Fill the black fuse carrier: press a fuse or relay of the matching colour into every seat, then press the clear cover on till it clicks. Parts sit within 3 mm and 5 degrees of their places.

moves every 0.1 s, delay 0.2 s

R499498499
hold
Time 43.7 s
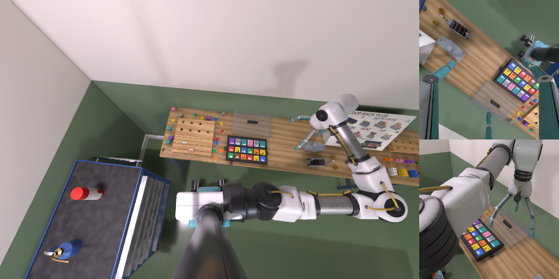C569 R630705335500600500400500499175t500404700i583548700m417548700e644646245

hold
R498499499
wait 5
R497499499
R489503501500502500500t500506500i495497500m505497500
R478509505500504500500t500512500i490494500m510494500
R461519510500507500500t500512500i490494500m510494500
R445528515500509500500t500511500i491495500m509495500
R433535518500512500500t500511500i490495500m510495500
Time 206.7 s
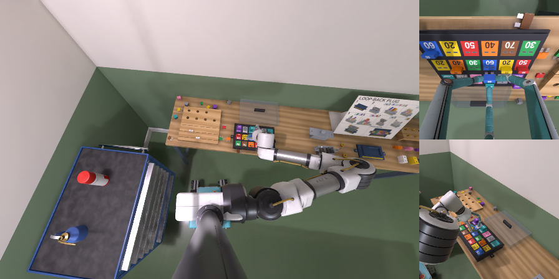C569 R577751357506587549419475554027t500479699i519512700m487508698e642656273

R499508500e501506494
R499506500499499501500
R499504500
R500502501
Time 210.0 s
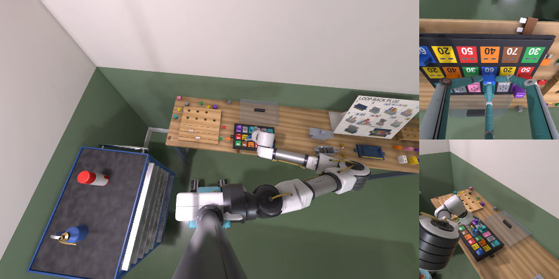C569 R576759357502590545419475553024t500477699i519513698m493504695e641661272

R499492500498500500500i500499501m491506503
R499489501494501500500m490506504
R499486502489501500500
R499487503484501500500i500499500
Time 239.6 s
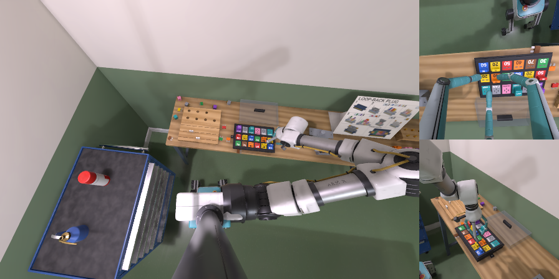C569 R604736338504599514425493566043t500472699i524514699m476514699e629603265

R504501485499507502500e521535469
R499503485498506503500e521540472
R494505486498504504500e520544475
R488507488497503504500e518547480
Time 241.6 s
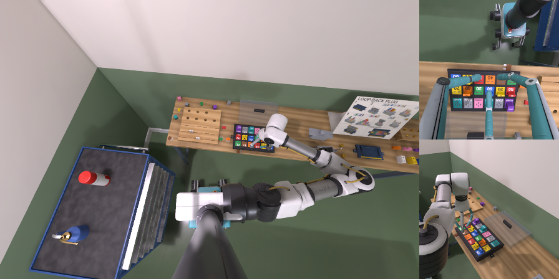C569 R575737333496600500415497553043t500472699i524514699m476514699e642662268

R491493502500496497500e497500510
R494495502500497498500
hold
hold
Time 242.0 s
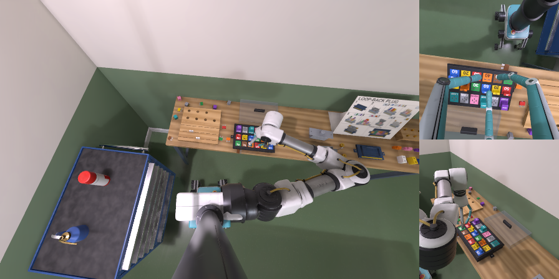C569 R573735334499600500413500549043t500472699i524514699m476514699e641663273

hold
R492501501500492501500t500501500m501500500
R485505504499482501500t500506500i495497500m506497500
R473510510499466502500t500512500i490494500m510494500
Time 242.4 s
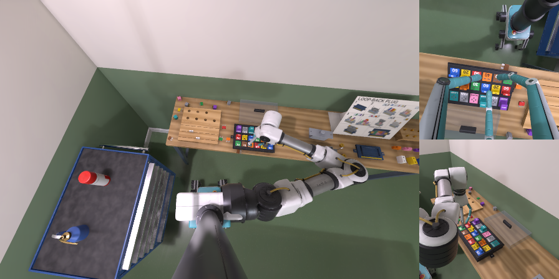C569 R572735334500600500412500548043t500472699i524514699m476514699e641664274

R464514514498453503500t500512500i490494500m510494500
R457517517498443504500t500512500i490494500m510494500
R453518518498438505500t500504499i495497498m506497498e478520542
R452519519499436506500t500516494i479488491m521488491
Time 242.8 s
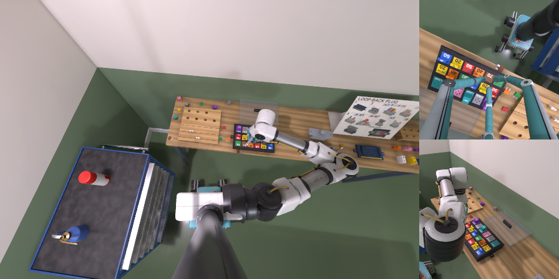C569 R562739338497600497400498503016t500487699i513507699m488507700e636670285

R451519520500436507500t500502501i498499501m502499501
R452519519501436508500t500507498i492496497m508495497
R452519519502436508500t500501500i499500500m502499500
R452519519502436509500t500498501i502502502m497502502
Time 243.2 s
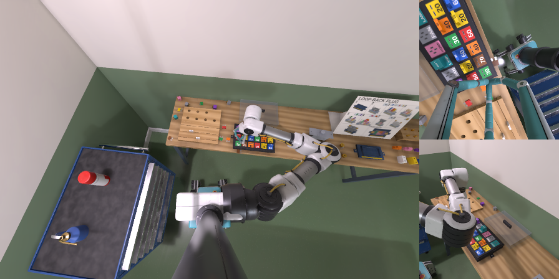C569 R549744344494600493418491444001t500493699i506503698m495503698e629674296

R452519519503436509500
R453519518503438510500e468512530
R456519517504442510500e470510526
R466520512503455508500
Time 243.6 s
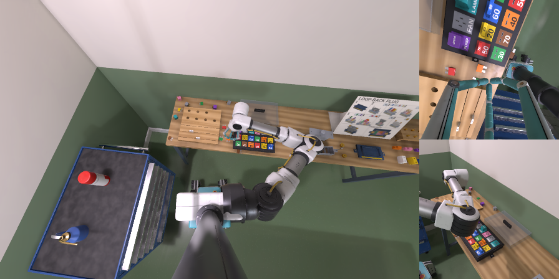C569 R533751350491599489477487404005t500491699i508505700m493504700e619680308

R477520508503470506500
R489515503502485503500
hold
hold
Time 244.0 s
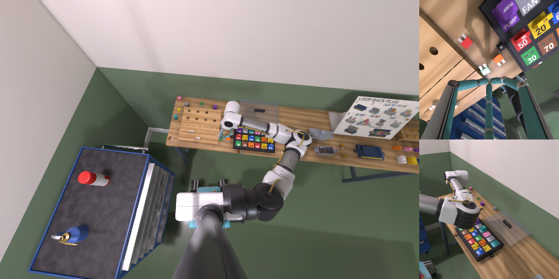C569 R523758354488598487527490404005t500491699i508505700m492504700e609684316

R499500499
hold
R499499499
R499504499
R499513499500499500500
R499522499
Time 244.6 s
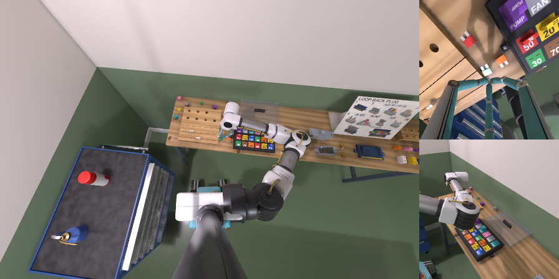C569 R522759354488598487529491405005t500491699i508505700m492504700e609685315

R499528500
R499528500
R499523499
R500515497
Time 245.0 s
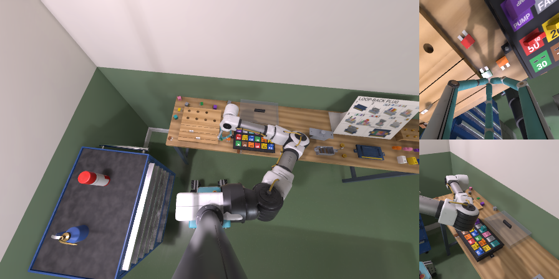C569 R522765354488598487529491405005t500491699i508505700m492504700e608687315

R501507494
R503503491
R505502488
R505502486t500498501i502500501
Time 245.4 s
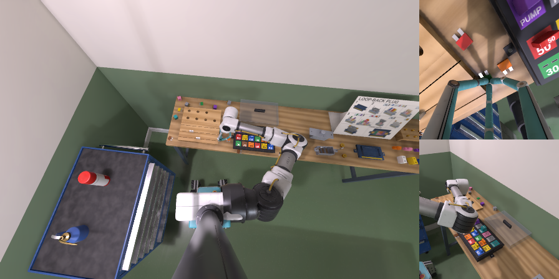C569 R523771354488598487530491405004t500492699i506505699m492504700e608690314

R505502485i503500501
R505502485t500497501
R506502485i501500500
R505502485t500496502
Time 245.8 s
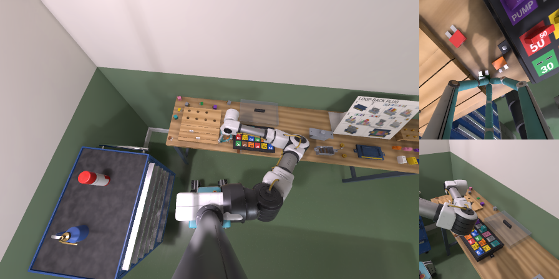C569 R524771350488598488530492405004t500493699i508504700m492504700e611690311

R505502485i499500500
R505502485t500496502
R506502485t500496502
R505502486t500495502
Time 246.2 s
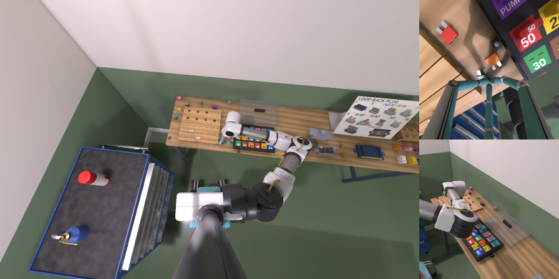C569 R526771347488598488530492405005t500492699i508504700m492504700e613690310

R505502486
R504502489
R502501492
R501497495
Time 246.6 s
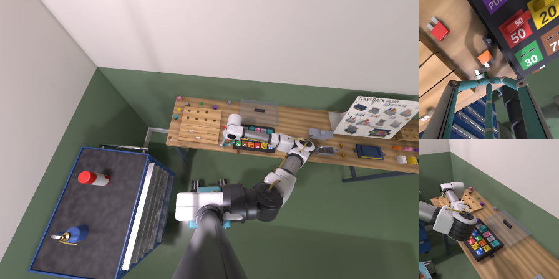C569 R528771343488598488530492405005t500491699i508504700m492504700e616690307

R500492497t500496502
R500490498
R499490499t500500501
Rt500503499
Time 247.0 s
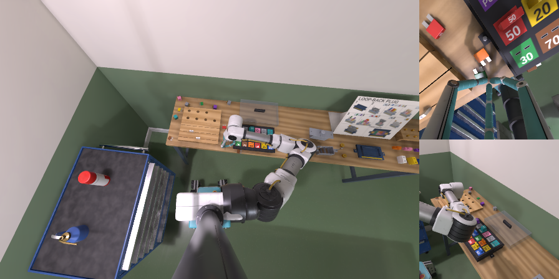C569 R528770341488598487530491405007t500488701i508504700m492505700e617689306

R499497499t500504498
hold
hold
R498490499500497499500t500498500i502501500m498501500
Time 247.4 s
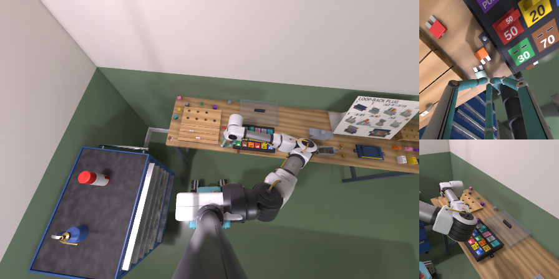C569 R528768341488598487529491405005t500491700i508504700m492504700e617688306

R497481498500491500500t500492500i507504500m493504500
R493474497500475500500t500487500i511507500m489506500
R491477495500462500500t500484500i514508500m486508500
R490488495500460500500i510506500
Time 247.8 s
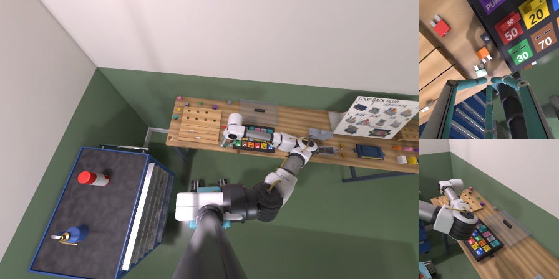C569 R528765341489598487534491407016t500485700i512507700m488507700e616687307

R492500496500468500500
R495505497500482500500
hold
hold
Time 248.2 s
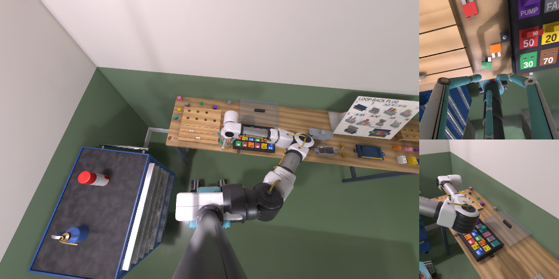C569 R526761339495598483569491428043t500472700i524514700m476514700e613685312

hold
hold
R498505502500504500500
R498511506500507499500
R497519508500510499500e498506499
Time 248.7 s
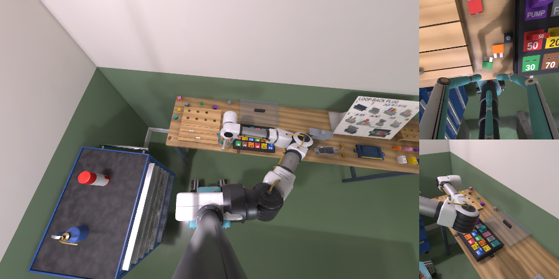C569 R526762339495598483571491430043t500472700i524514700m476514700e612686313

R497523508500510500500
R497523506500508500500
R498520502
R499513500
